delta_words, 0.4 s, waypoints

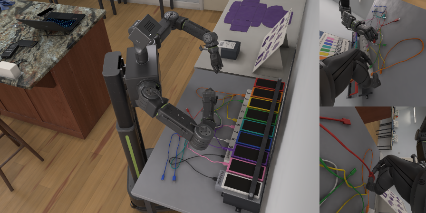R 167 1295 1297, 54 79 31, -49 0 87, 5, tips 15 26 90, 15 50 92, 5 38 52, -8 36 47, -19 35 43. L 217 1229 1472, 34 94 -5, 14 0 99, 15, tips 14 -20 91, 14 -59 92, 6 -37 62, -8 -34 56, -17 -33 50. Base. Camera 1370, -8 71 70, 99 11 0

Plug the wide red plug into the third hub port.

R right 82 down 21 near 12 tipaway 1 cw 30 tipright 3 close 5t503526483i506476481m500501500r500500500l500500500 L away 1 close 1t500500500i500500500m500500500r500500499l500500499 B500500500
